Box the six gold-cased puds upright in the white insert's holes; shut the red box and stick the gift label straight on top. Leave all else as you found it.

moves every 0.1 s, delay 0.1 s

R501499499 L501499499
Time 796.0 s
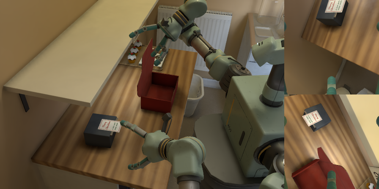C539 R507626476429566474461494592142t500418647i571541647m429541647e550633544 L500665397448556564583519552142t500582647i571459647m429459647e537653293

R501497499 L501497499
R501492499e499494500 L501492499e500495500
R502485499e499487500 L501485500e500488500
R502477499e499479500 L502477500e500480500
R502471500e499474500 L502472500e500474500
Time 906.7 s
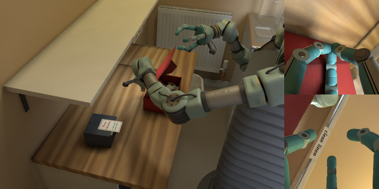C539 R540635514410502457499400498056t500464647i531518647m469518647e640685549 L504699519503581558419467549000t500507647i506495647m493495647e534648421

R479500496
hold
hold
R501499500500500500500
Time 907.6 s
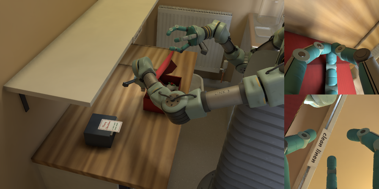C539 R535636514410500456500400500056t500464647i531518647m469518647e637685547 L504699519503581558419467549000t500507647i506495647m493495647e534648421

R506517494500505500500 L503499499500501500500
R511516493500504500500 L504499499
R517517493500504500500e520516478 L505499499500502500500
R521519493500505500500 L506498499500502501500
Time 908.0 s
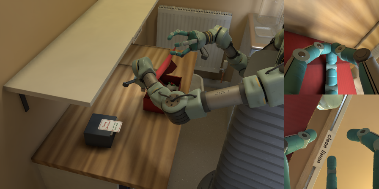C539 R537641512408500460500400500055t500465646i531518647m469518647e642690541 L505699519504581558420468550000t500507647i506495647m493495647e534648421

R522525493500507500500 L506498499500503501500
R519530494500508499500 L505499499
R511536495500509496500t500494501
R503540498499510491500t500490502 Lt500496497
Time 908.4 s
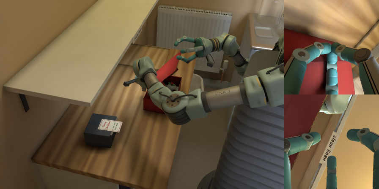C539 R544649510405500468500400501049t500474644i531518647m469518647e652696531 L506698519504581558421467552000t500507647i506495647m493498647e534648420

R495542500498510485500t500485504
R490539501497509481500t500485503 Lt500496497m505499498
R488533502496507478500t500491502e478500480
R488530502496506476500
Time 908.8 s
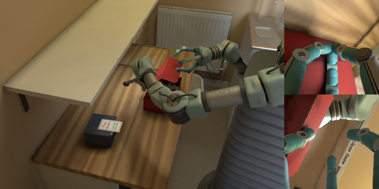C539 R542663510404518477481402504058t500460647i531518647m469518647e651698522 L506699519505581558421468552000t500508646i506495647m493497647e534648421

R487526503496507475500
R486524504496507475500t500498500 Lm504499498
R487521504497508476500t500499500
R489520503498509476500t500500499
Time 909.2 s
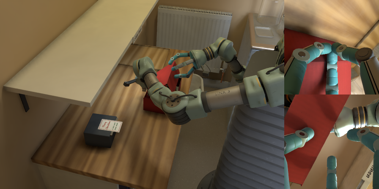C539 R538672511411543482455411511058t500460647i531518647m469518647e640696519 L506699519505581558421467552000t500508646i506495647m493497646e534648420

R493522501500510477500t500501500
R496524499502511477500t500502500 Lt500497498
R499525498505512478500t500502500e473491482
R501522497508512480500t500501500i499499500m501499500e476491488
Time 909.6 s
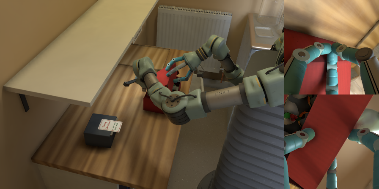C539 R536681512424564493435426517057t500462647i531518647m469518647e630693513 L506699519505581558421467552000t500508646i506495647m493497646e534648420

R503518497509513483500t500504499i494496499m506496499e481492495
R504514497510513487500t500506499i492495498m508495498e485493499
R506511497509512490500e490495499
R508508497508510494500i496497499m504496499e495498498
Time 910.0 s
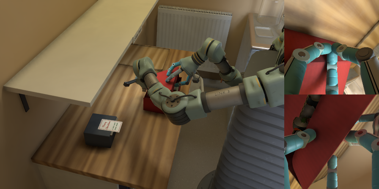C539 R537686511436576510426435519048t500464646i526516646m474517646e625691511 L506699519505581558421467552000t500508646i506495647m493497646e534648420

R513506496505507496500i498498500e502501501
R517505495t500502499i500499500m500498500e508504502
R518506495t500501500m499499500 L502498500
R515507496i501499500
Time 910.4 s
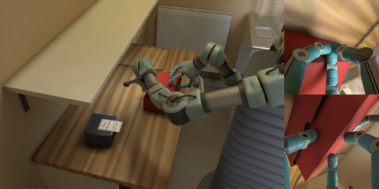C539 R541689510439578517425437521046t500466646i525516646m475516646e626692510 L506699519505581558421467552000t500508646i506495647m493497646e534648420

R511508498t500498501i507502501m493502501
R508506499i508502501m492503501
R505504499i508502501m492503501
Rm494502501
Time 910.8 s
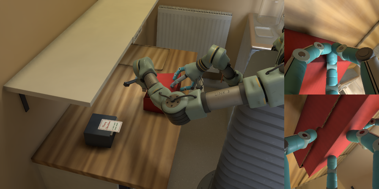C539 R544691509439578517425437521056t500464647i531519647m469519647e630693511 L506699519504581558421467552000t500508646i506495647m493497646e534648420

hold
R501499500m500499500
hold
Ri501498500m502498500
Rm503498500
Ri500498500
Rm503498499 L502498500
Ri499498500
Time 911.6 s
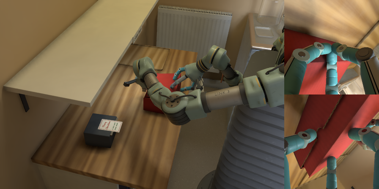C539 R544691509440578517425437521057t500464647i533518647m469518646e630693511 L506699519505581558421467552000t500508646i506495647m493496646e534648420

hold
Ri498498499
hold
Ri498498499
L502499500
R502500500i498498500
R503502500
R504505500
R504506500m499500500
R504507500 Lt500496498
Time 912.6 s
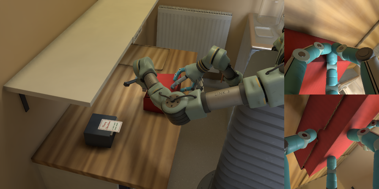C539 R544692509439578517425437521056t500464647i531518647m470518646e631694512 L506699519504581558421467552000t500508646i506495647m493497646e534648420

R503509500
R503510500
R501499501500500500500i499494500m499496501 Lt500496499
R500498501500500499500
